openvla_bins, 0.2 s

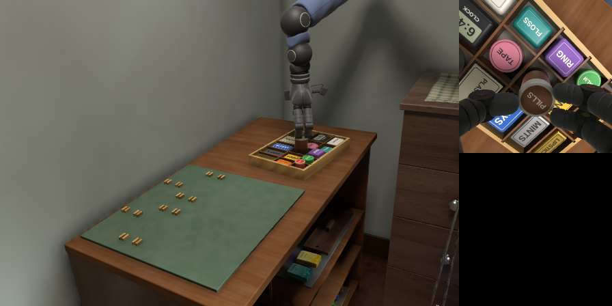R 236 -61 1358, 8 92 39, -2 39 -92, 33, tips 0 -29 158, 15 27 160, -15 27 160. Camera 597, -7 -91 -40

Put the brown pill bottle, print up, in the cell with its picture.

129 136 131 128 128 128 31 128 128 128 128 128 128 128 128 128
